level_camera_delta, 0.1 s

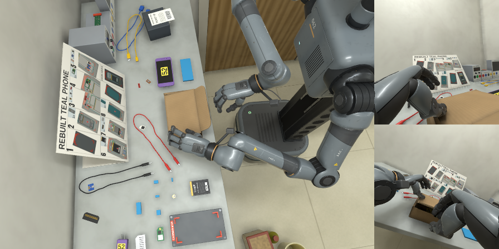R 110 798 351, -28 94 -22, -96 -27 6, 17, tips 17 30 123, 25 63 125, 6 63 124, -14 63 121. L -56 831 275, -47 63 62, 84 53 10, 47, tips 17 -15 123, 26 -79 125, 6 -79 124, -15 -79 121. Base. Camera 1792, -4 94 34, 100 4 0

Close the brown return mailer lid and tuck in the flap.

R469495495500502497520t500488501i501512499m500512501r499511500 L500506500499499502503t499502500i500500500m500500500r500500500 B500500500
